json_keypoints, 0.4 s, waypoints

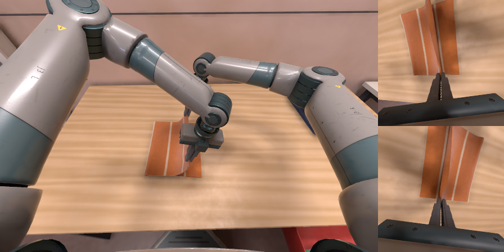R 657 9 899, 0 27 -96, -2 96 27, 4. L 411 -2 911, -1 27 -96, 1 -96 -27, 3. Base. Head 0 50. Camera 134 -1 1433, 64 0 -77, 0 -100 0
{"right": {"points": [657.2, -23.0, 1014.8, 657.4, -2.7, 895.9, 657.0, 20.4, 902.3]}, "left": {"points": [411.8, -33.7, 1026.6, 411.2, -13.0, 907.8, 411.0, 9.7, 914.1]}, "base": [0.0, 0.0, 0.000], "head": [-0.001, 0.874]}

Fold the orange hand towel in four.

{"right": {"points": [658.3, -65.1, 975.8, 658.2, -22.6, 863.1, 657.9, -4.6, 871.7]}, "left": {"points": [412.0, -77.5, 982.2, 411.5, -38.1, 868.1, 411.3, -14.6, 879.2]}, "base": [0.0, 0.1, 0.000]}
